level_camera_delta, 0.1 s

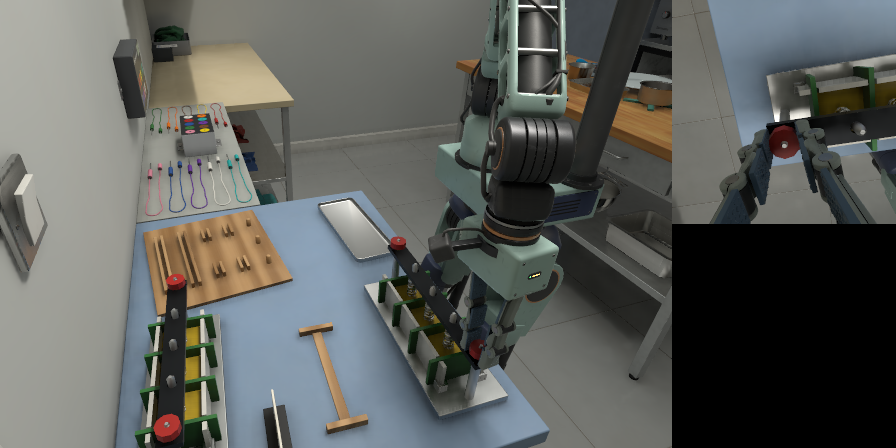R 199 463 434, -1 100 -1, -40 0 92, 26. Base. Camera 586, 0 53 85, 100 -1 0

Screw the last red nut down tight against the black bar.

R500500500500499500474 B500500500
